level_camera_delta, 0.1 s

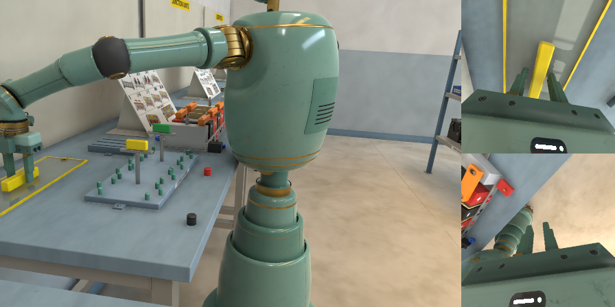R 158 166 1685, 1 100 -1, 63 0 78, 20. L -533 375 880, 0 100 -1, 99 0 -13, 40. Base. Camera 397, 2 30 95, 100 -5 0

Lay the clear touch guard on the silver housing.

R500500500 L500499500500500500470 B500500500
